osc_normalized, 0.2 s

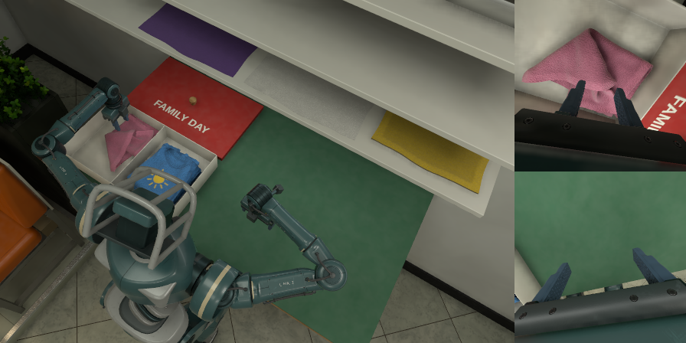R 343 -173 179, 9 3 -100, -8 -100 -3, 101. L 417 529 111, -3 0 -100, 99 12 -3, 47. Base. Camera -132 -388 1420, 44 22 -87, 53 -85 5

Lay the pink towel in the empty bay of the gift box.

[0.000, 0.000, 0.000, 0.000, 0.000, 0.000, -0.83, -0.009, 0.024, -0.021, 0.002, 0.013, 0.221, 0.14, 0.000, 0.000, 0.000]
